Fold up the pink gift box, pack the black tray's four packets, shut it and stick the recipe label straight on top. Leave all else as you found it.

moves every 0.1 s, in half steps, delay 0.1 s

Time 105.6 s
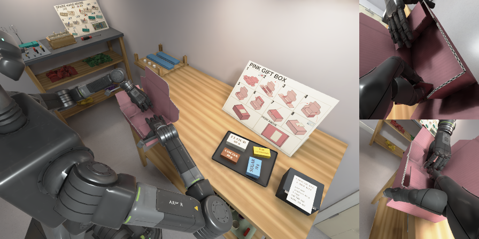C546 R467672388494597523456477586096t587532603i527643597m502644612r482645597l460623585e518640289 L444671434517597517426501567000t515462623i520449626m504451623r488454620l473413610e350644423

R505494494487484499500
R511494494484478499500
R514494497484478499500t498504501m498506493
R516498504489484501500m497508492
R517498511m497505495
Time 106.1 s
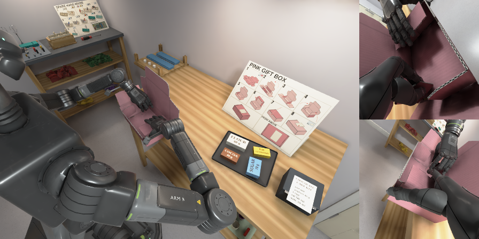C546 R469671387492599512443485581093t584538605i527643597m499650606r482645597l460623585e521635293 L444671434517597517426501567000t515462623i520449626m504451623r488454620l473413610e350644423

Rm498496504
R507498507m500495505r500499500
Rm501493507
Rm502495505
R501500501500500500500m502498502 L501500501500500500500
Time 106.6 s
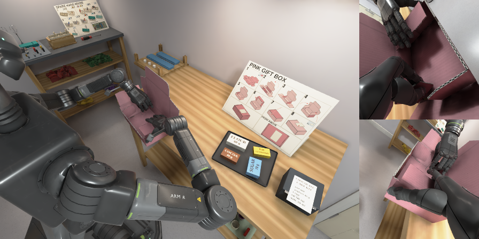C546 R470670389491599512442486580091t583539605i527643597m500646610r483644597l460623585e521635295 L444671435517597517426501567000t515462623i520449626m504451623r488454620l473412610e350644423

Rm502503497
Rm502507493
Rt498499502m501509490
Rm499509489
Rm497505493
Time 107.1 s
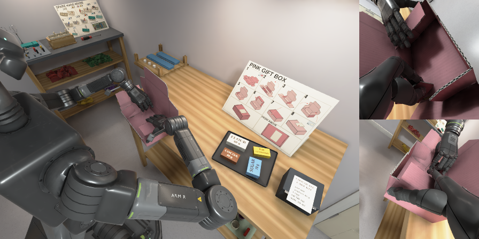C546 R471670389491599512442485580096t582538607i527643597m501654602r483644597l460623585e521635294 L444670435517597517426501568000t515462623i520449626m504451623r488454620l473413610e350644423

Rm496501499l500499501
R507500501m498497504 L499514499499500504500
R514502505499502499500m501497504l500498502 L497528497497500506500
R516502506l500497502 L497532497
Rm501494506l500498502
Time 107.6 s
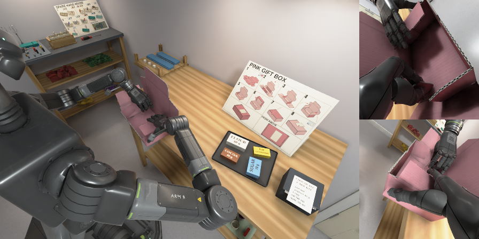C546 R473670389492599512442486580095t582538607i527643597m500653603r483644597l460622586e522634295 L444671435517597517426501567000t515462623i520449626m504451623r488454620l473412610e351644423

Rm500494507
Rm499495505
Rm498495505l499499501
Rm497495505
R494502495m496495505 L496528499
